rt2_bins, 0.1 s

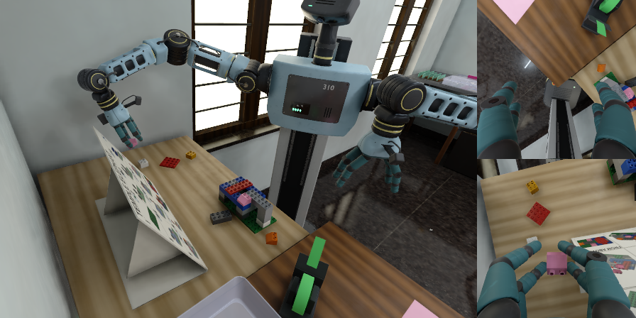R 334 -565 168, -25 30 -92, 76 64 0, 23, tips 19 -29 131, 19 10 131, -19 22 130, -19 -21 131. L 431 150 252, -1 0 -100, 19 -98 0, 112, tips 19 66 131, 19 -66 131, -19 -66 131, -19 66 131. Base. Camera 1038 -43 624, -83 -18 -53, -26 96 8

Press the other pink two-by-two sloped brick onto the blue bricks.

0 129 137 127 127 126 157 203 128 128 128 128 128 128 128 128 128 128 128 128 128 128 128 128 128 128 0 128 128 128 128 128 128 128 128 128 128 128 128 128 128 128
